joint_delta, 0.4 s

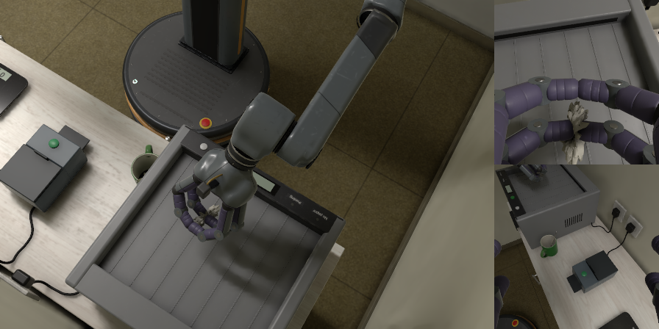R joints 59 45 -26 109 -91 83 -102, 589 -48 530, 38 69 -61, 88 -47 3, 151, tips 22 -87 176, 22 87 176, -22 87 176, -22 -87 176. L joints 114 83 -117 84 -78 50 -105, 723 507 298, 60 -13 -79, -21 -98 0, 0, tips 22 7 156, 22 -5 157, -22 -10 155, -22 9 154. Torso joints 688. Camera 935 681 1273, -35 -15 -92, -53 85 6

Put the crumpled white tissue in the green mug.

R499501501500501500499500 L518518509588361500669500t500485489i500524483m500520487r500482488
